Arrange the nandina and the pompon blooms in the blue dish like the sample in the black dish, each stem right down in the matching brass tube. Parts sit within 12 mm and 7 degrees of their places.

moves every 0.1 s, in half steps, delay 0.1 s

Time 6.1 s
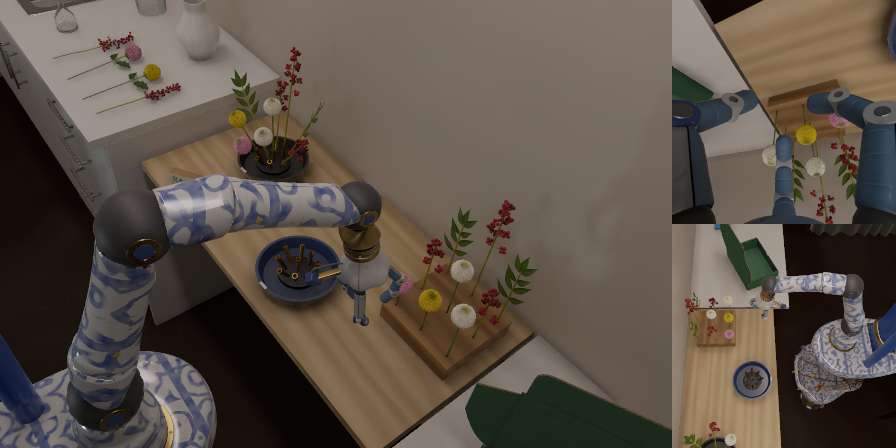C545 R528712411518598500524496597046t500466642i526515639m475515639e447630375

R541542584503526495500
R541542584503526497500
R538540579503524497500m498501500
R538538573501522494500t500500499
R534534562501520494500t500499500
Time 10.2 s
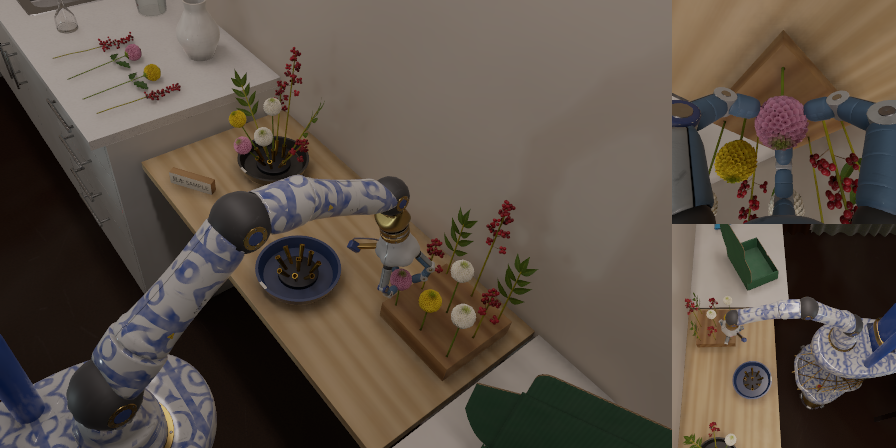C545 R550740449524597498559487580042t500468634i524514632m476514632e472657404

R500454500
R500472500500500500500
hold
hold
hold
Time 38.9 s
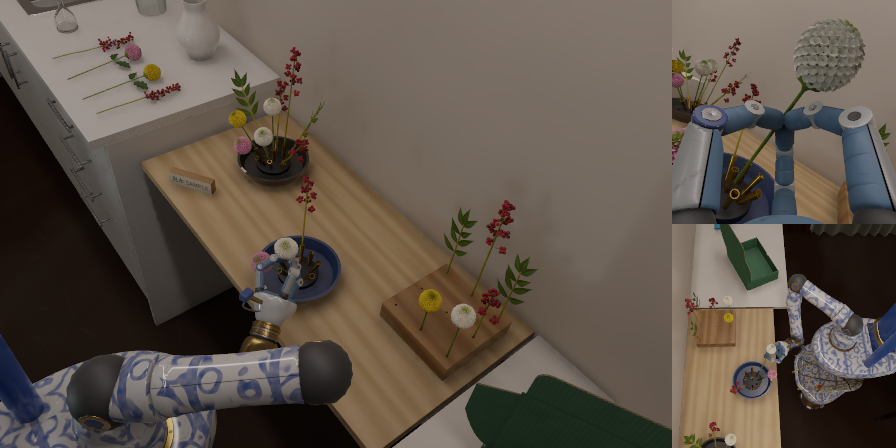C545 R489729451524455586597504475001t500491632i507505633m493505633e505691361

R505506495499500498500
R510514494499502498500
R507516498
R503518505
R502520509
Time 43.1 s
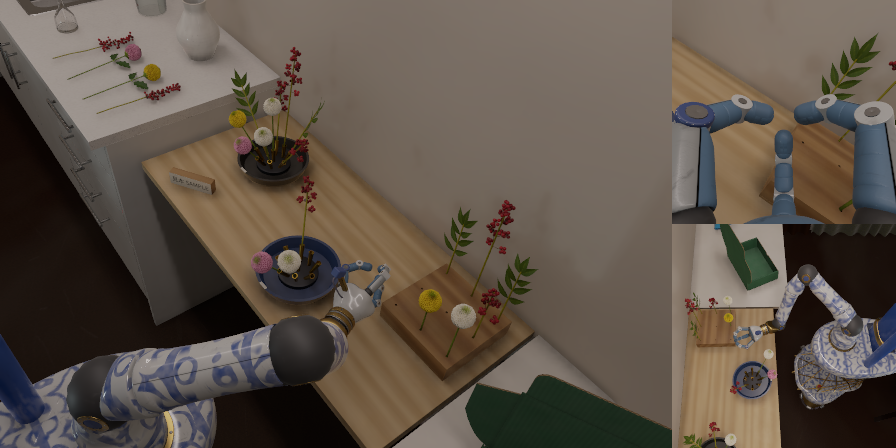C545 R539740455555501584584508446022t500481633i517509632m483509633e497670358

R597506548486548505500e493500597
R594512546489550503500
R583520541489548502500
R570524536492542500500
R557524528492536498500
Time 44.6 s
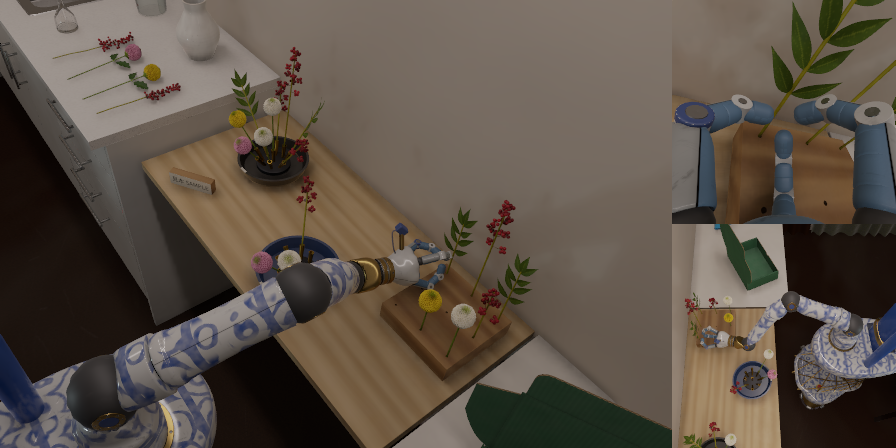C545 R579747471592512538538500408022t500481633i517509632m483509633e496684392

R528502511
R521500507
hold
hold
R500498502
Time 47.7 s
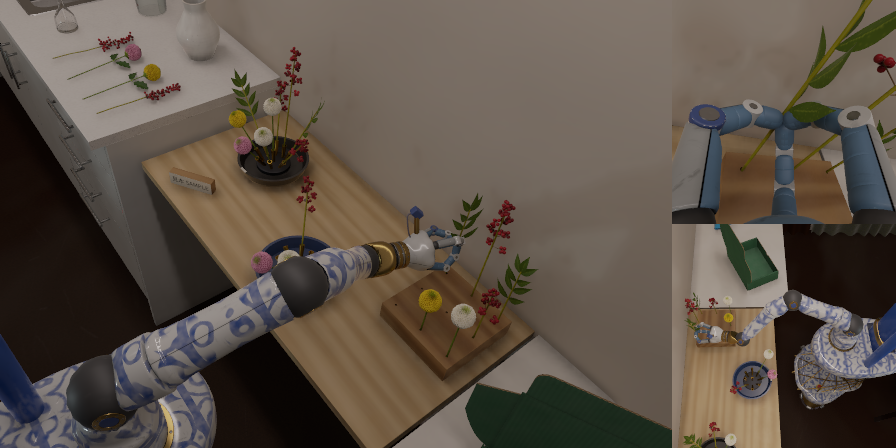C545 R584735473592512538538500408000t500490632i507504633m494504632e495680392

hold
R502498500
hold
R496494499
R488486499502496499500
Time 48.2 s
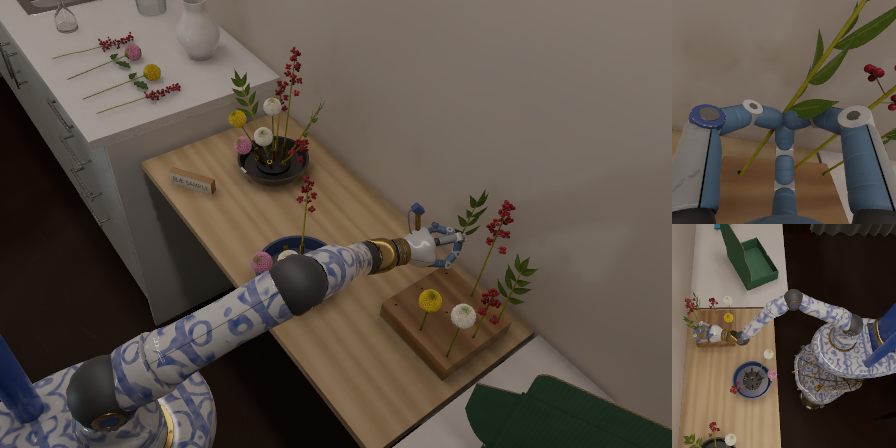C545 R584734473592512538538500408001t500490632i507504633m494504632e494678392

R476476498509492496500
R461474499514488493500
R446474501518484492500
R430476499523478489500
R418480497526470488500
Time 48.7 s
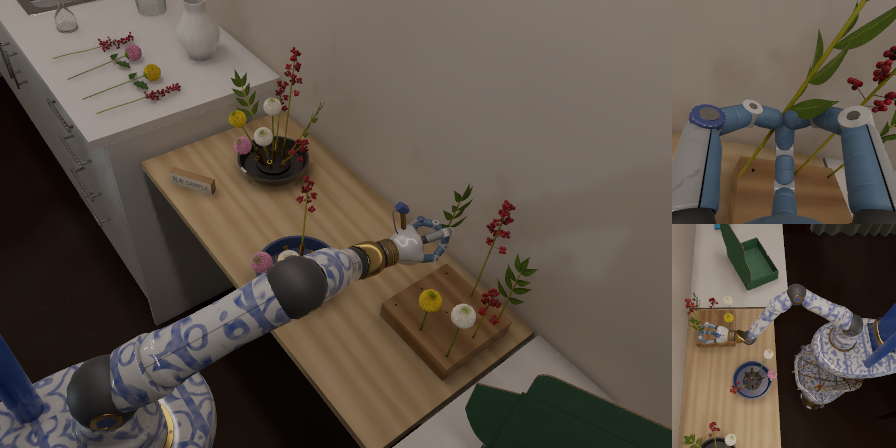C545 R574727473588502548548508413001t500490632i507504633m494504632e494673387

R412488497530460487500
R410498499529452491500
R414508498526446496500
R414512499518444502500
R411514503506442510500
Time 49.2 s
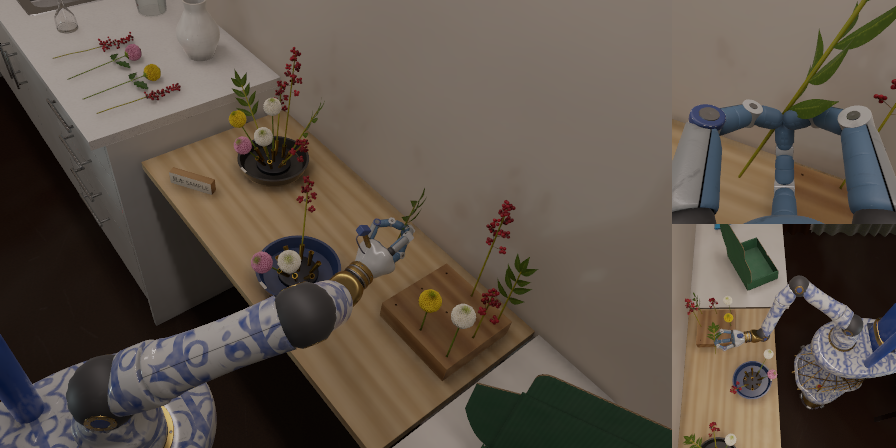C545 R550726473561482577579522443001t500490632i507504633m494504632e498674375

R411512503496446516500
R414514499491452520500i495497496m505497496
R422518497491460520500
R433520496491468518500m505496496
R449520498494476515500
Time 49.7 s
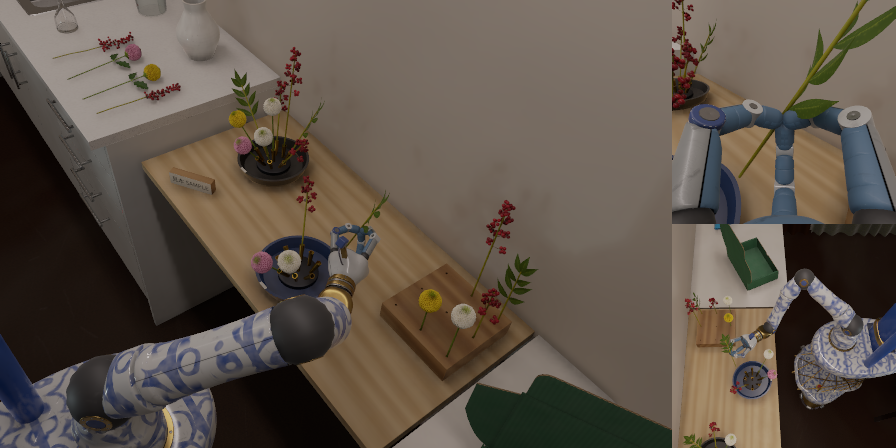C545 R526730474526492596591535478001t500490632i507504633m495504632e497670366

R463520499496482509500
R478518499499488504500
R492510500500494502500
hold
hold
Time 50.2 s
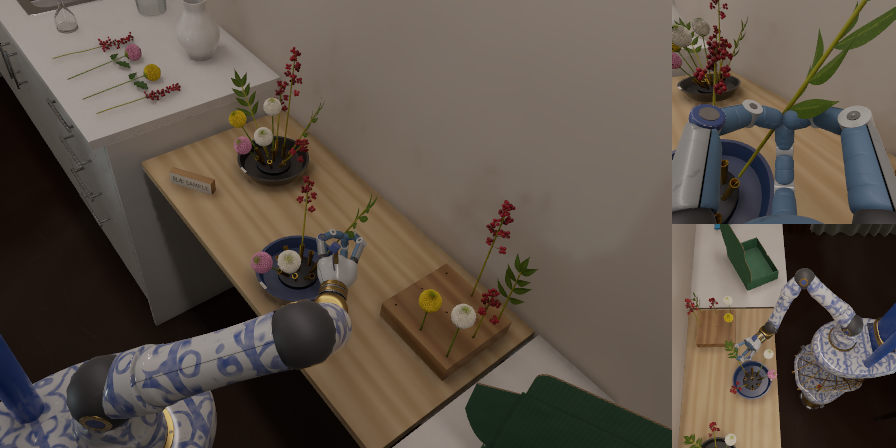C545 R518734473515496599591541488001t500490632i507504633m495504632e498671364

hold
R496506501
R494514501498498500500
R491522502
R487526503500500502500
R485532503
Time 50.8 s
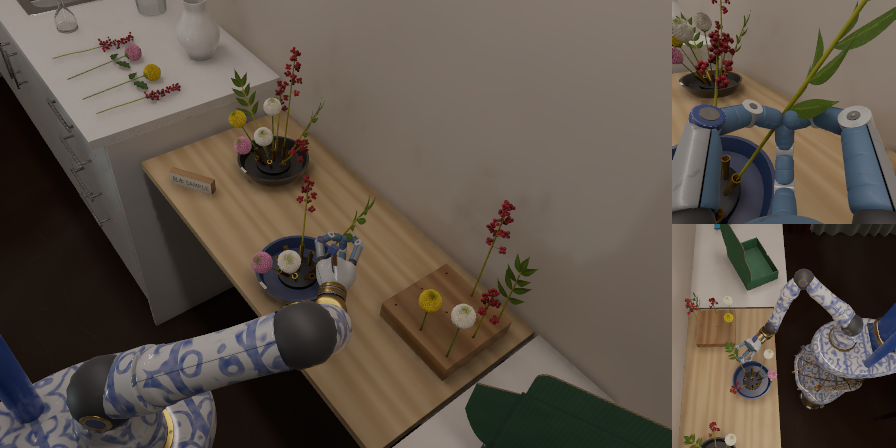C545 R517737474514497599591540488001t500490632i507504633m495504632e498672365

R485534501500500502500
R489530502501500504500
R491524502
R494514501
hold
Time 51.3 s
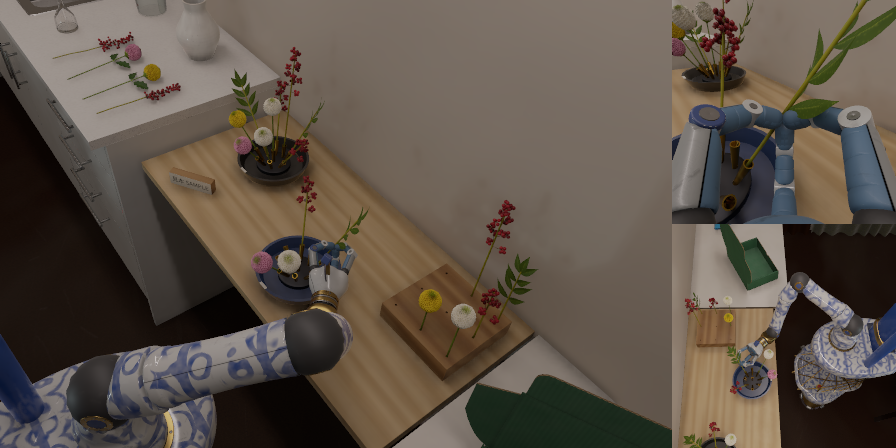C545 R514745474514497599590543488001t500490632i507504633m495504632e501679367

hold
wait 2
R500500500
R500502500t500501498i498499497m502498497
Rt500496500i504502499m495502499
Rt500492501i509505500m490505500
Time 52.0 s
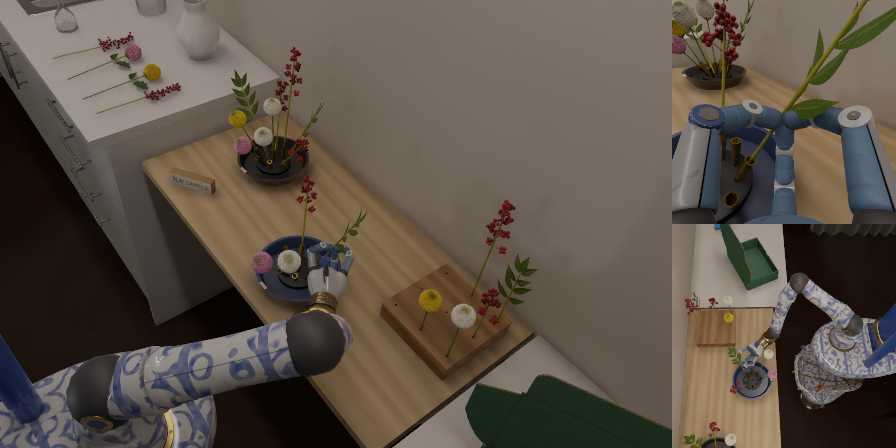C545 R513746474514497599590543488002t500489632i508504632m494504632e501680367

Rt500492502i509505501m490505501
Rt500495500
hold
hold
R497500485
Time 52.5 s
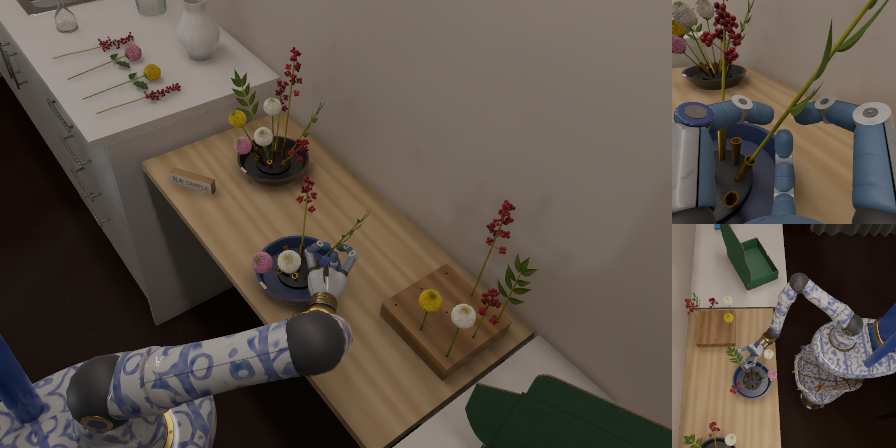C545 R513746474514497599590543488021t500481632i516509633m484509633e501680367

R495500470
R494498457
R495498452500502502500
R506494450497508505500
R518488451494512509500
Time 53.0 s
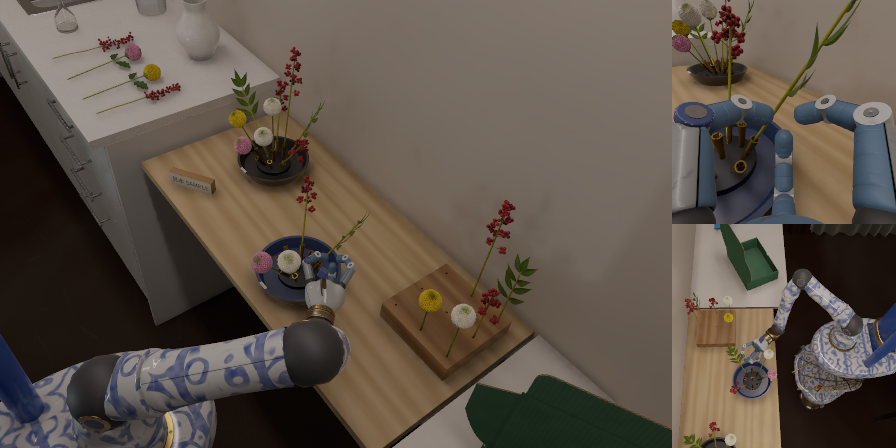C545 R513746463517498598588544485022t500481632i516509633m484509633e500676360

R535480449488518514500
R550472448484524517500
R558466455483528520500
R564462466482532522500
R563460487486536523500
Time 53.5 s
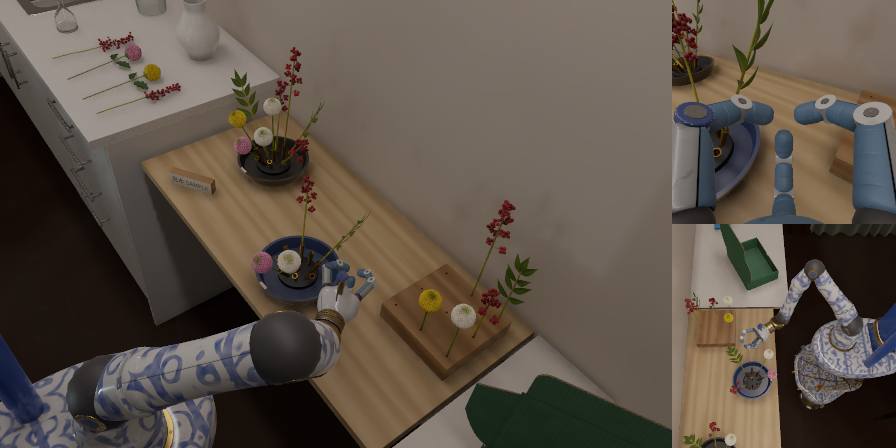C545 R526739451535514592576553463022t500481632i516509633m484509633e492662354

R562462509492538523500
R568466533499540522500e470466554
R578474552503542519500e485486570
R587486566511544515500e507514582
R592500572516544510500e521538592
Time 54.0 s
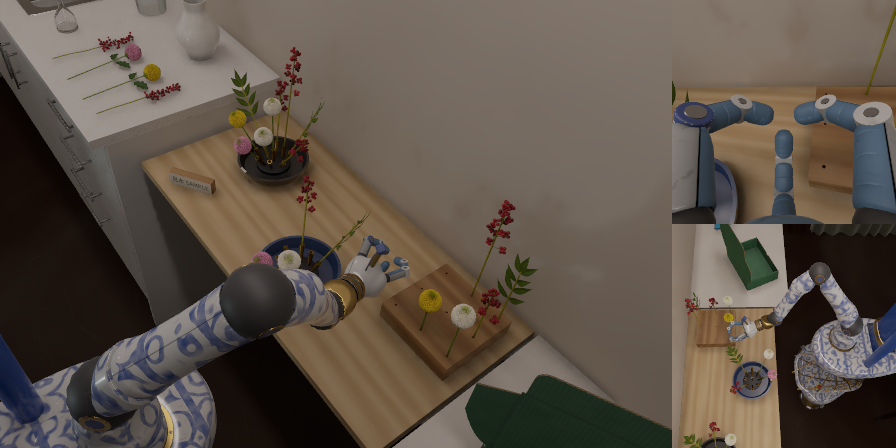C545 R546731458561526575546565440022t500481632i516509633m484509633e483650363

R595512566517544504500e529556593
R592520553518544500500
R581524532517544496500
R569524513518542494500
R558520490518540492500
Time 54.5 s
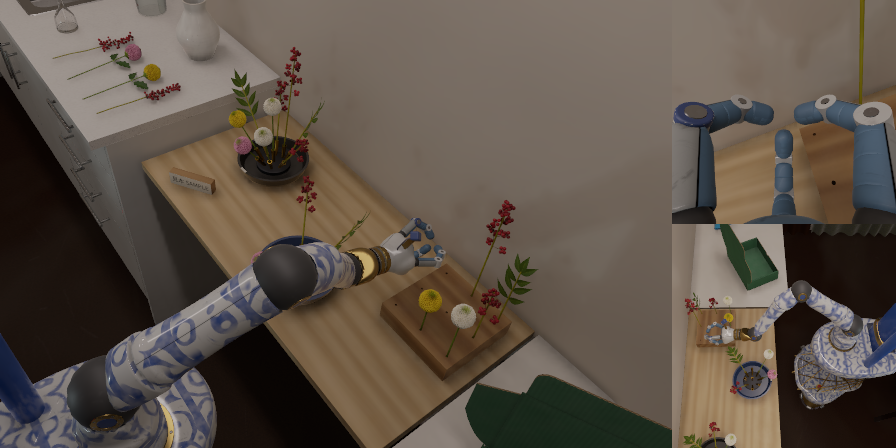C545 R570734470585517549519577439022t500481632i516509633m484509633e490665385

R551520467517542490500
R542518455515540489500
R535516451513536491500
R530510460510528492500
R525506473507520496500
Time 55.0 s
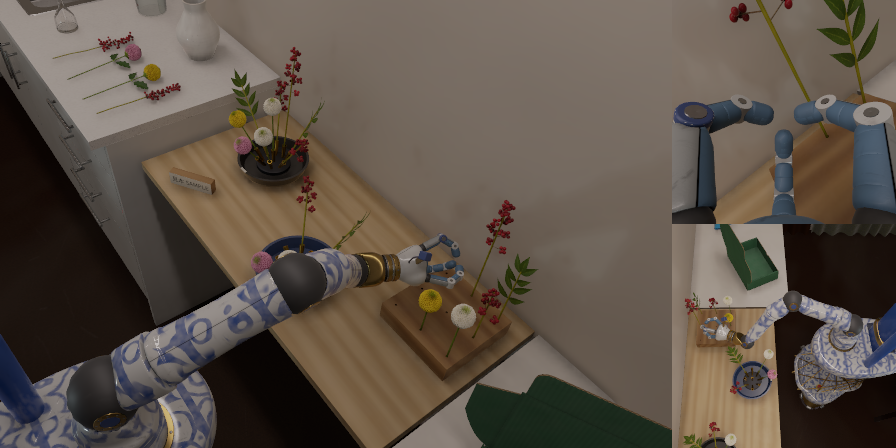C545 R583738460598505519506585447022t500481632i516509633m484509633e494679393

R514504487
R503502497500504500500
hold
hold
R516498504
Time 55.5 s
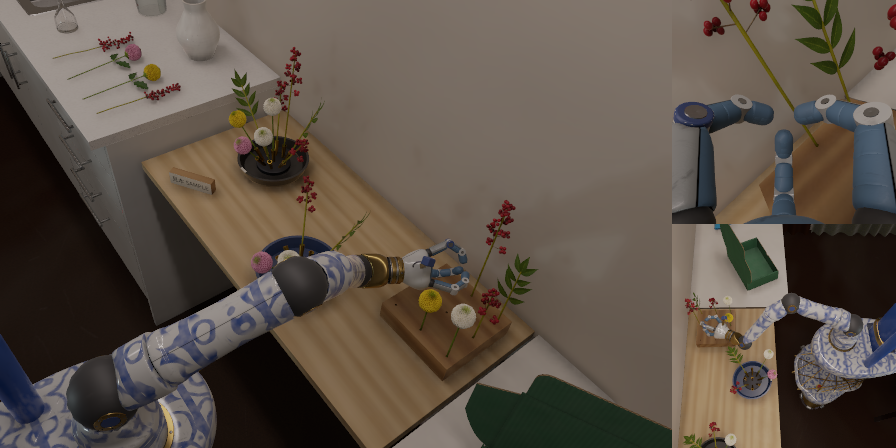C545 R586739457599504512503586449022t500481632i516509633m484509633e495683395

R531496508500498498500
R537496507
R536498505
R530498505
R522500503
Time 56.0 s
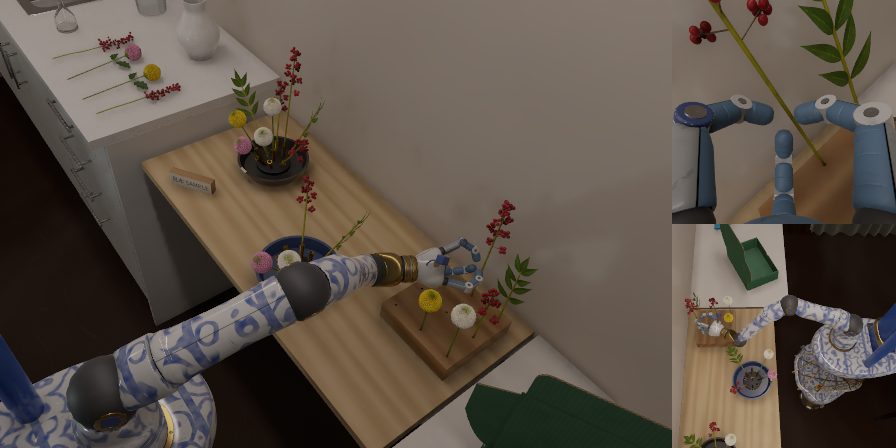C545 R594738459599503513504586449022t500481632i516509633m484509633e496687396

R510500500
hold
R500498500
hold
Rt500503501i497498500m502499500
Rt500505501i495497500m504498500
Rt500505500m504498500
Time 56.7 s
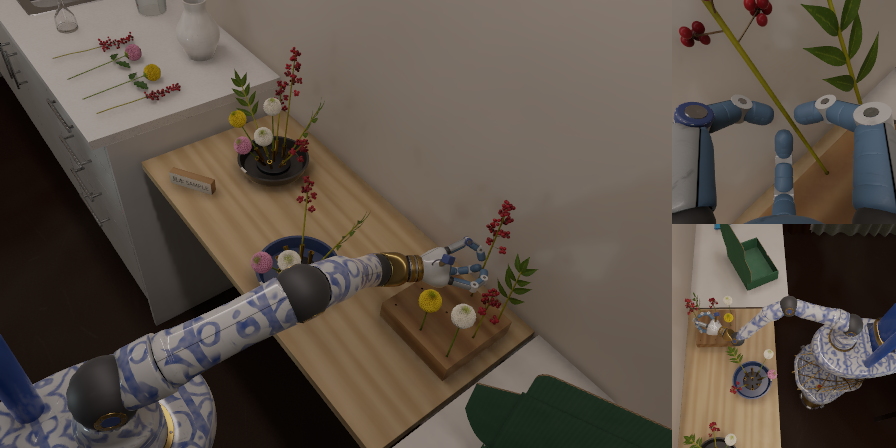C545 R596738459599503513504586449021t500482632i516509633m484509633e496689396

Rt500505500i495497500m504498500
Rt500505500i495497500m504497500
Rt500504500i495497500m504497500
Rt500505500i499500500m505497500
Rt500505500i500500499m505498500
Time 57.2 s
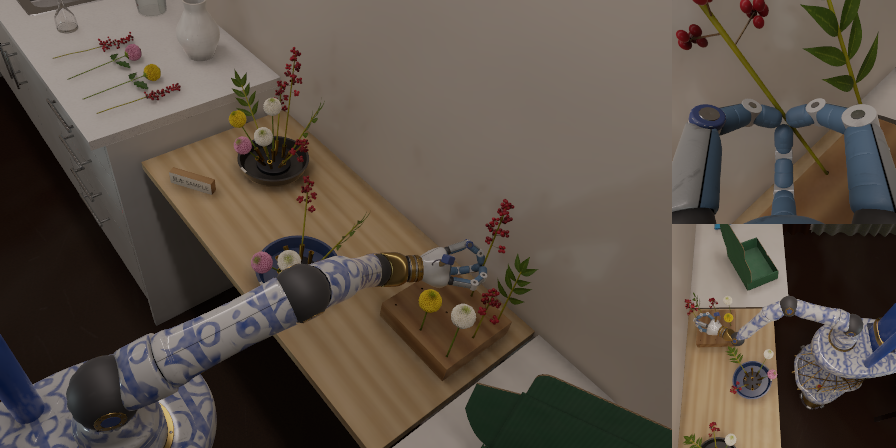C545 R596738459599503513504586449006t500489633i509505634m490505633e496689396

Rt500506500m505498500
Rt500501498i496497497m502499498
Rt500502496i492496495m504497495
Rt500501497i493496496m503498496
Rt500502498
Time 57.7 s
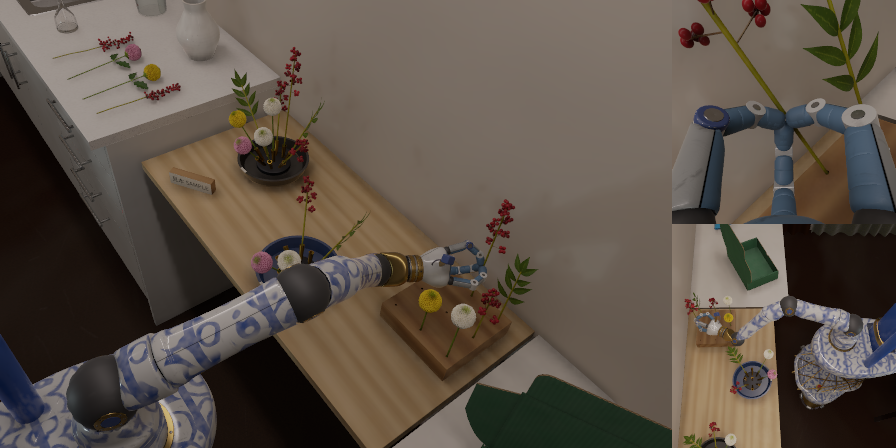C545 R596738459599503513504586449001t500492632i509505633m493503632e496689396

R500498500
R500496500
R500486500
R500476500
R500464500
R500454500
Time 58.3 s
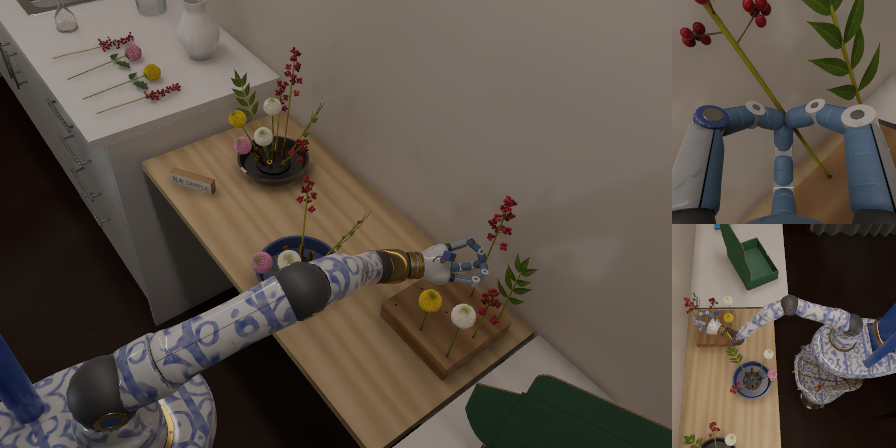C545 R596735459599503513504586449001t500492632i509505633m493503632e496687396

R500448500
R500454500
R500472500
hold
hold
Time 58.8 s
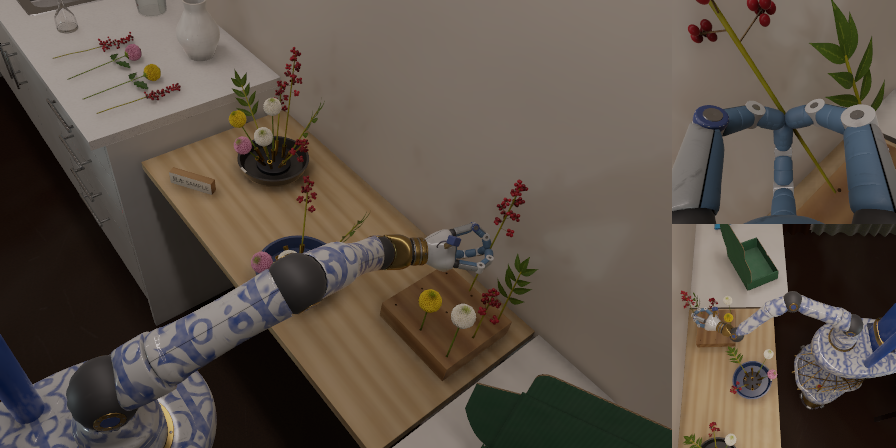C545 R596724459599503513504586449001t500492632i509505633m493503632e494679394

hold
R491488496500498500500
R480476491498496501500
R462468487496494501500
R447466483496492501500
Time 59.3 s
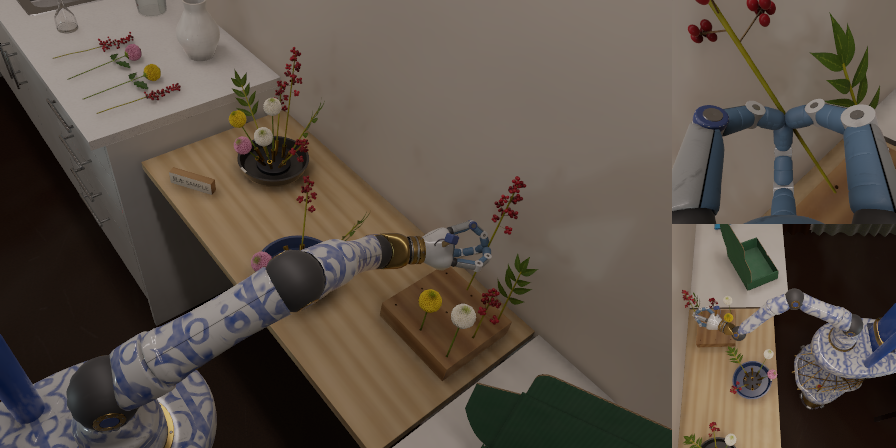C545 R593721458599504515505585448001t500492632i509505633m493503632e493676392

R431460479495492503500
R417458478493490504500t500503498i494497496
R405456477493490504500
R394456480492492506500
R388460487491494510500
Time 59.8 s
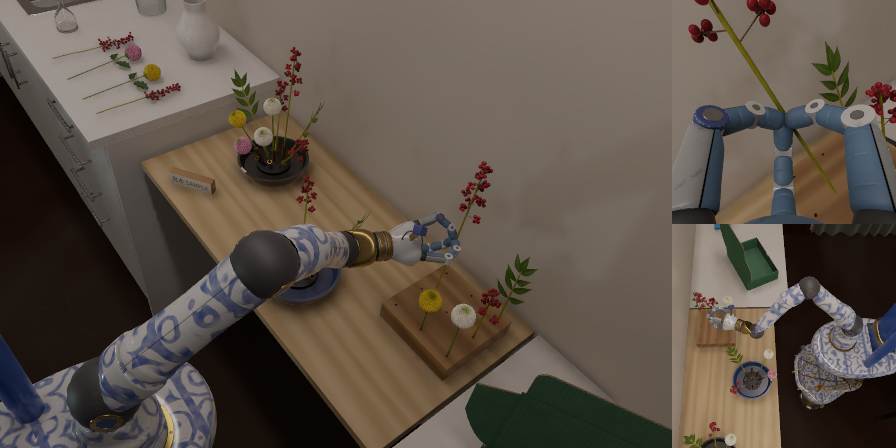C545 R571710452597507524507582444001t500492632i509505633m493503632e483655383

R386464497491494512500
R385470509492498517500
R386476519493502519500
R387482534495504521500
R393488544495506521500
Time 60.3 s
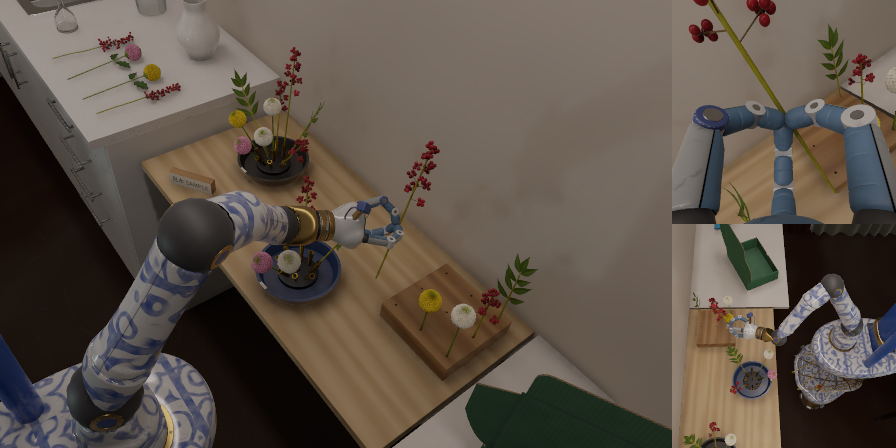C545 R540703454594522526498579438001t500492632i509505633m493503632e462637379

R407494553496506516500
R419504561500504508500
R430522567503502497500
R439536574505502487500
R445548573509500480500
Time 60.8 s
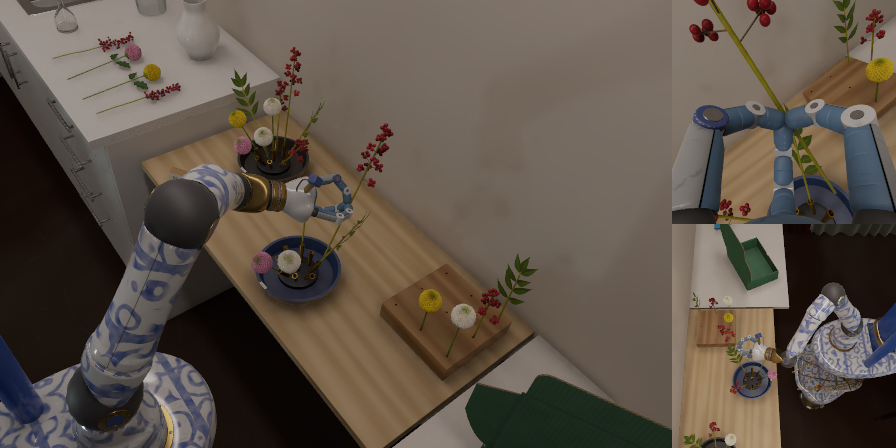C545 R517705469593528522491578438001t500492632i509505633m493503632e456637388

R450556568510498476500e530574596
R460554556508498477500
R469550544507498481500
R479540526505498487500
R486532515502498492500
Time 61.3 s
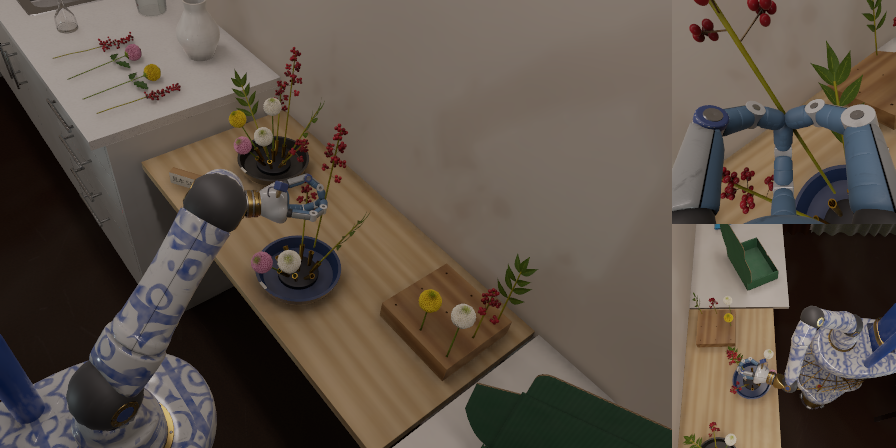C545 R506718484597508524507583444001t500492632i509505633m493503632e462655411

R494518507501498496500
hold
hold
hold
hold
R498504501
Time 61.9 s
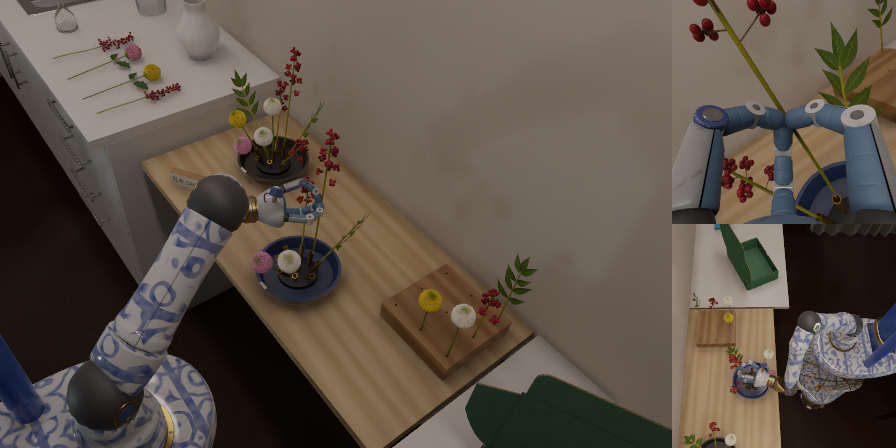C545 R505722486597505525510583445001t500492632i509505633m493503632e462660416

R495508503500500502500
R496512501
R496514499
R499518498
R499524498
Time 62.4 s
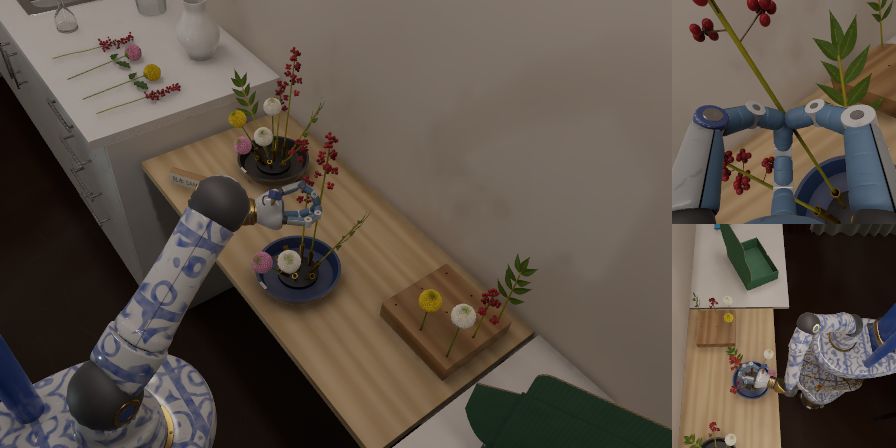C545 R504725486597506525509583445001t500492632i509505633m493503632e462661417

R499530498498500501500
R498534500
R500530500498500501500
R500524500497500503500
R500514500
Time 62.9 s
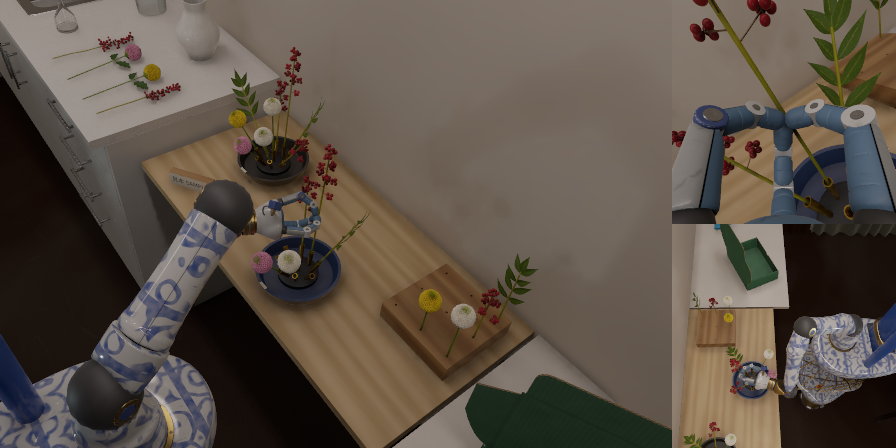C545 R503733486596508525508582443001t500492632i509505633m493503632e463666420

hold
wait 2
Rt500502498i496497497
R498502500t500497499i500500498m498502499
Rt500491501i506503500m493505500
R500500500t500489502i507505501m491506501
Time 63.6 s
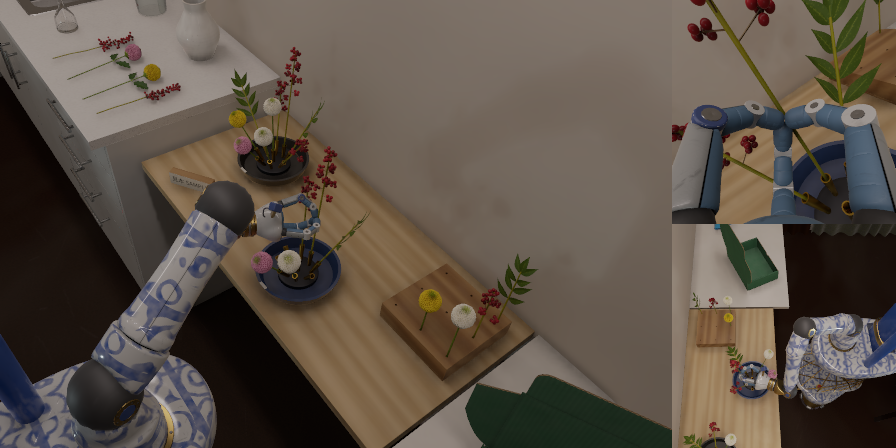C545 R503734486596509525507582443003t500490632i509505632m492504631e464667421

Rt500492500i507505501m492505501
Rm496503501
Rt500499499i502501500
hold
R499500498t500498500i502501500m498501500
R487498495t500492500i507504500m493504500
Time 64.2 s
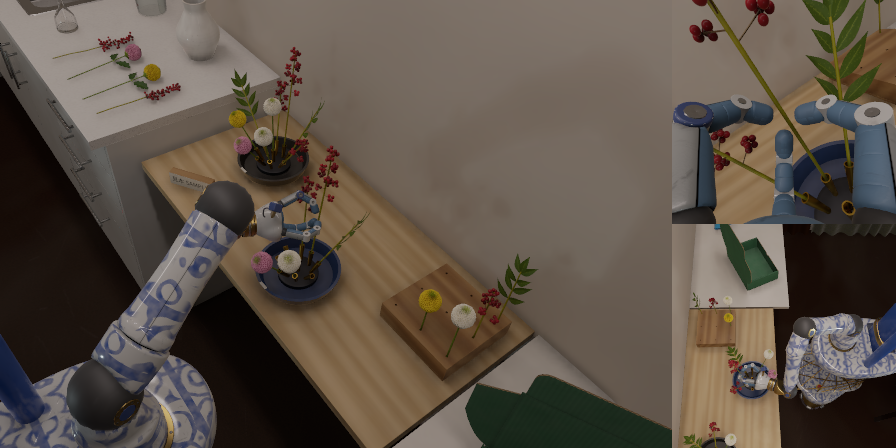C545 R503734486596509525507582443022t500481632i517510633m484510633e464667421

R471494493t500487501i511506501m488507501
R455492489t500486505i514508507m485508507
R448488485500498500500t500488508i512507508m488507508
R453476480495496503500i507504506m493504506
R465462475490492506500t500496504
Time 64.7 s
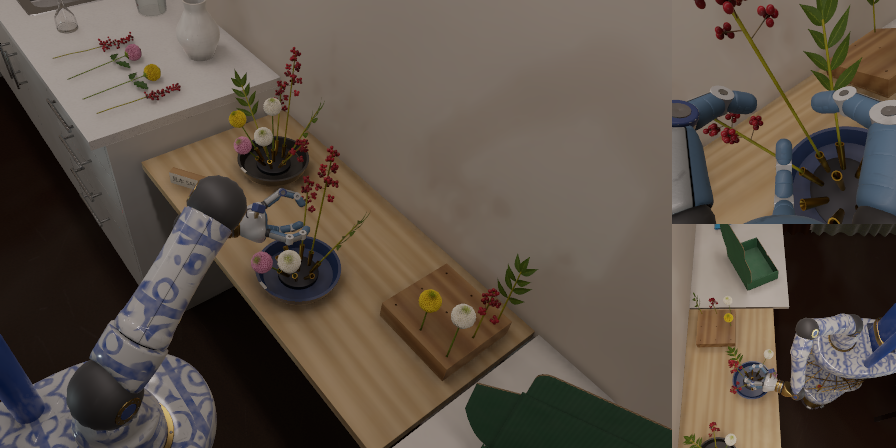C545 R493732483596509526508582443059t500463639i532519640m467519640e460665421

R481446467487486511500t500497503
R498432458484482515500t500499501
R517420447482480516500t500501499e478392369
R536420437479476518500t500503498
R554430431475476517500t500500499
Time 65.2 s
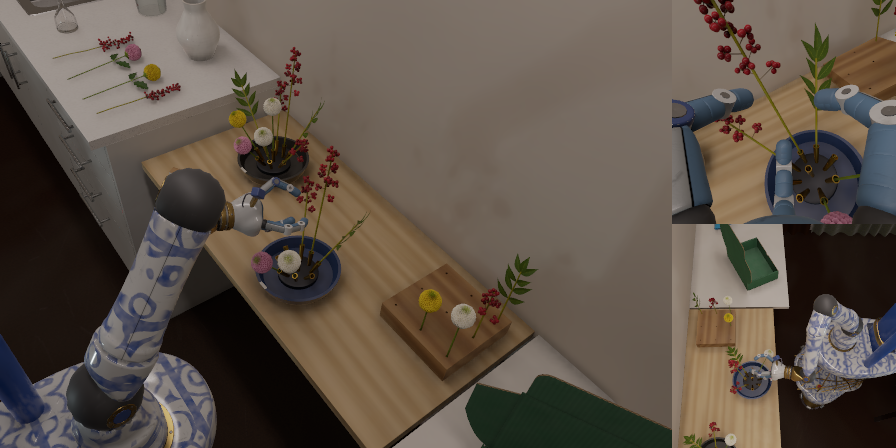C545 R492715472589525539509573433062t500461641i534519641m466520641e456643399

R567442428474476514500
R579458429474476514500t500499500
R588472425474476512500
R593482424474478512500
R594488426474478512500
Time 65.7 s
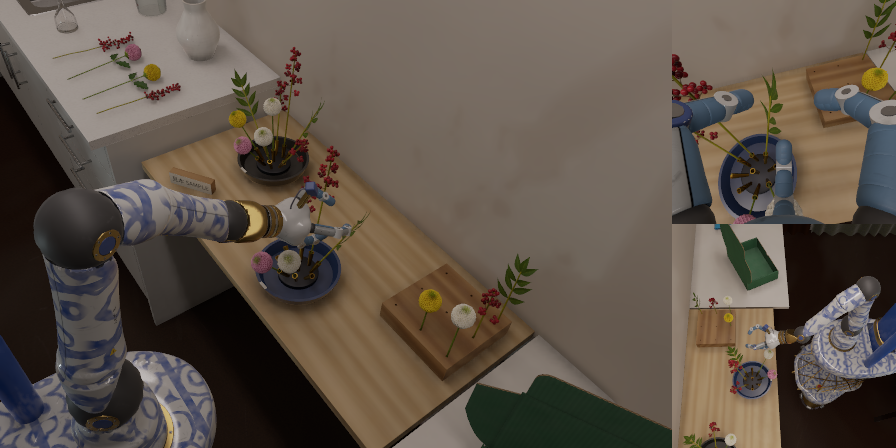C545 R513703452575545549518557420062t500461641i534519641m466520641e431626369

R593494432475480510500
R588500433475482508500
R588502433471480507500e558508483
R594504428465476510500
R600510428459476515500
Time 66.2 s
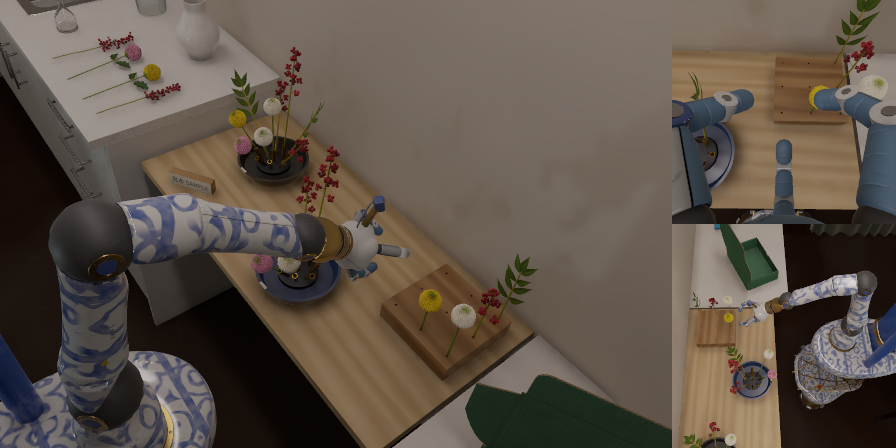C545 R538703433561564547531536412062t500461641i534519641m466520641e437626365

R601514434454476520500
R597520439456478520500
R589524448460480521500
R575530461467484519500
R561534476474488514500
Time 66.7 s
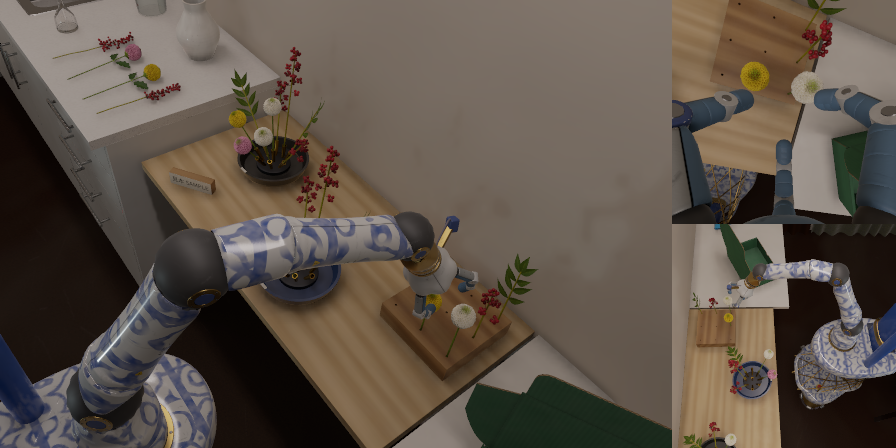C545 R563709416538588527546507412062t500461641i534519641m466520641e464636364

R542532490484492508500
R527530498491496504500
R512520501496498501500
hold
hold
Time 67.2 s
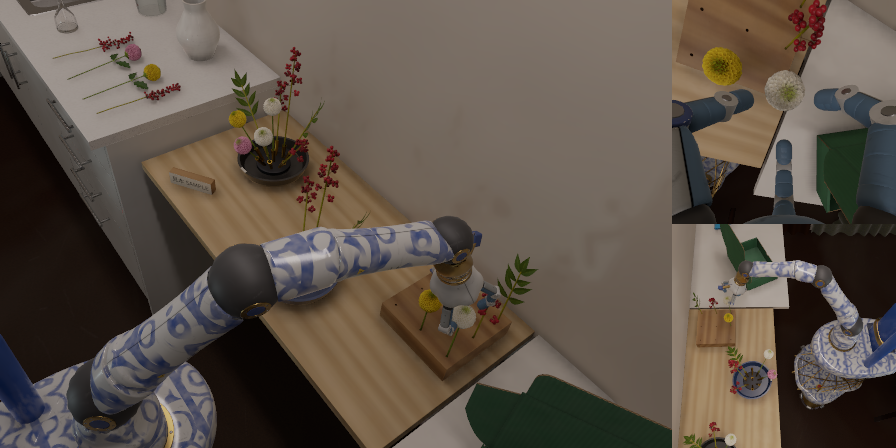C545 R572717414531593518551500414062t500461641i534519641m466520641e479647368

R500498502500500500500
hold
hold
R507518504498502500500
R515536508
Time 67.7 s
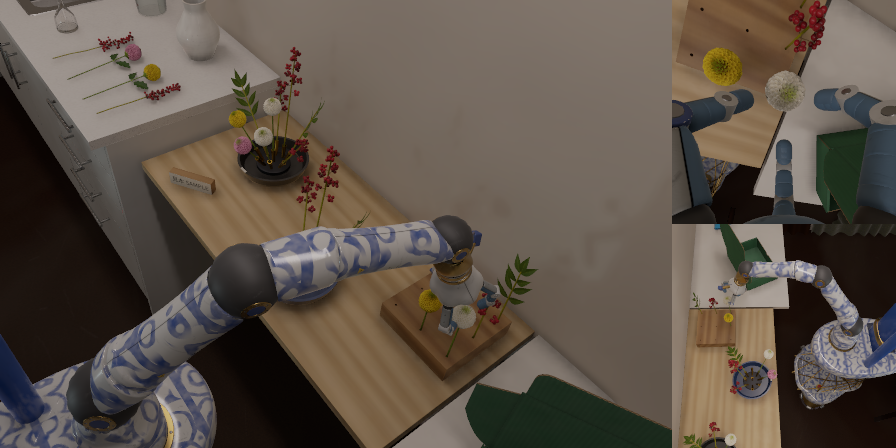C545 R572717414531593518551500414062t500461641i534519641m466520641e479647369

R518546511500502500500
R516544510
R513536507e518518500
R509528504e513514499
R504514501e504506499
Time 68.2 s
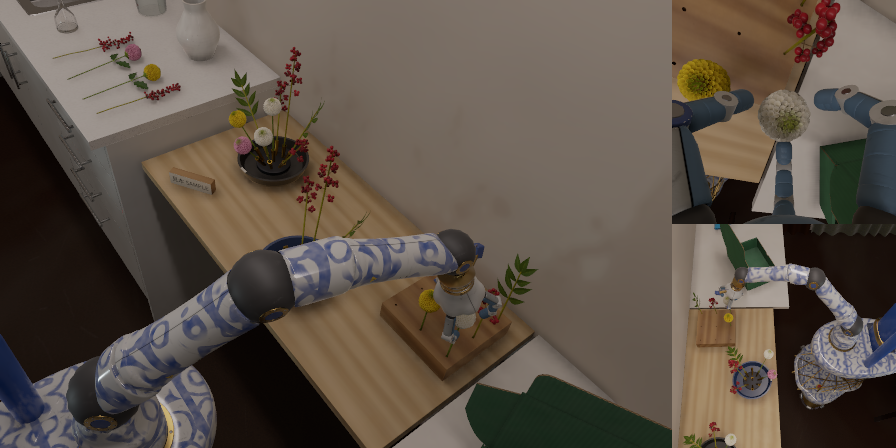C545 R576728416531593517549500413062t500461641i534519641m466520641e484652371

Re500502500
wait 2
Rt500502498i498499497m503499497
Rt500505494i496498494m507496492
Ri496498494m504497494
Ri496498495m503498495
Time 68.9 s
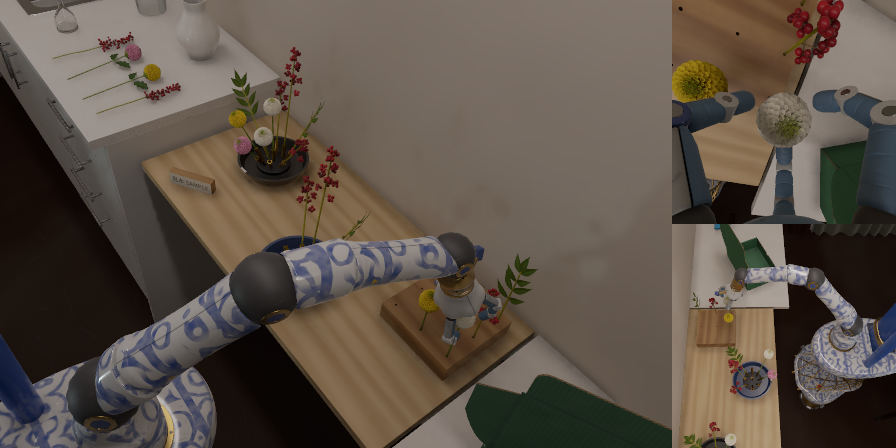C545 R576729416531593517550499413056t500464638i531518638m470518638e485653371

Rt500501499i496497497m503498498
Rt500501499i496498498
Rt500502498
Rt500503498
Rt500504499
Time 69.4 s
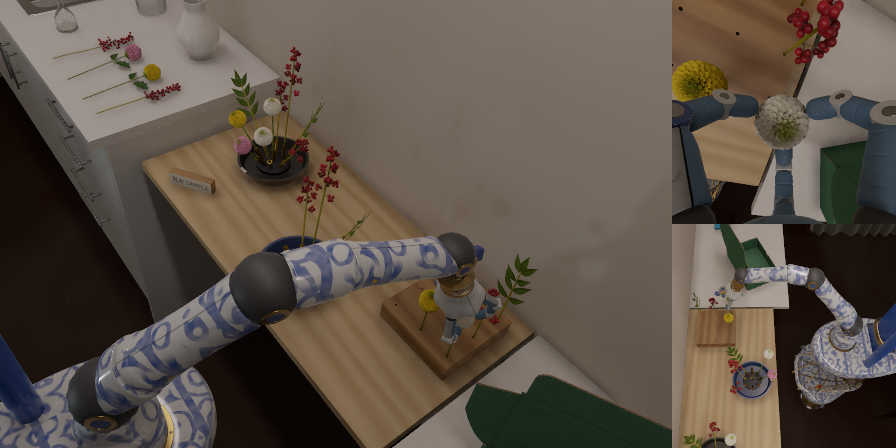C545 R576729416531593517550499413046t500467634i526515633m474515633e485653371

Rt500501501i497498499m503498498
Rt500501501i496497498m505497498
R500498500
R500494500t500503498i496497498
R500486500i496498499
